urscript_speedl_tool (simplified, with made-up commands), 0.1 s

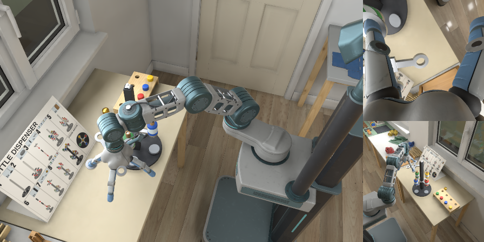R -202 1064 604, 0 100 0, -17 -1 -98, 160, tips 0 -117 144, 120 0 140, 0 121 140, -114 0 147. Base. Camera 1281, 2 78 62, 100 -2 0

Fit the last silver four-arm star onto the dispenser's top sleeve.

speedl(in_tool([0.069, -0.047, -0.223, 0.01, 0.02, -0.53]), a=5)
rq_move(0)
set_thumb([0.000, 0.017, 0.015])
set_index([0.000, 0.000, 0.000])
set_middle([0.000, 0.000, 0.000])
set_ring([0.009, 0.000, 0.011])
set_base([0.000, 0.000, 0.00])
